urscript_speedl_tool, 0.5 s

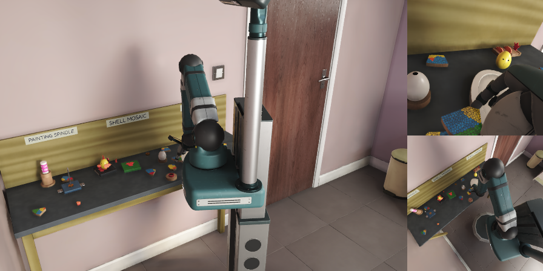R -134 864 1607, -44 89 14, 30 0 95, 29, tips 15 16 125, 15 76 125, 6 45 64. Base. Camera 924, 0 42 91, 100 0 0

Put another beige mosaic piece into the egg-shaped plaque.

speedl(in_tool([-0.067, 0.108, -0.031, -0.09, -0.01, 0.20]), a=5)
rq_move(219)
set_thumb([0.000, 0.000, 0.000])
set_index([0.000, 0.000, 0.000])
set_middle([0.000, 0.000, 0.000])
set_base([0.000, 0.000, 0.000])
